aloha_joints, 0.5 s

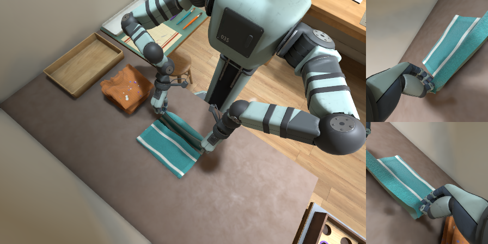R joints 49 42 120 128 83 51 -23, 405 -100 886, -9 22 -97, 100 6 -8, 1, tips 14 35 103, 17 49 106, 4 48 105, -11 42 102. L joints 106 33 53 128 56 33 -7, 408 139 888, -17 1 -99, -98 8 17, 1, tips 14 -36 102, 18 -50 105, 4 -49 104, -11 -45 103. Torso joints 779. Base. Camera 651 145 1616, -32 -18 -93, -63 78 7
[1.845, 0.574, 0.927, 2.226, 0.980, 0.576, -0.116, 0.02, 0.014, -0.036, 0.102, 0.018, -0.050, 0.105, 0.004, -0.049, 0.104, -0.011, -0.045, 0.103, 0.853, 0.726, 2.103, 2.230, 1.450, 0.883, -0.402, 0.01, 0.014, 0.035, 0.103, 0.017, 0.049, 0.106, 0.004, 0.048, 0.105, -0.011, 0.042, 0.102, 0.779, 0.000, 0.000, 0.000]

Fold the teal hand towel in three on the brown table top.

[1.853, 0.544, 0.970, 1.985, 0.959, 0.272, -0.273, 0.00, 0.015, -0.048, 0.097, 0.017, -0.039, 0.101, 0.004, -0.045, 0.102, -0.011, -0.045, 0.103, 1.169, 0.643, 1.890, 1.939, 1.456, 0.551, -0.427, 0.01, 0.015, 0.051, 0.096, 0.017, 0.037, 0.101, 0.004, 0.041, 0.102, -0.011, 0.043, 0.102, 0.778, 0.000, 0.000, 0.000]
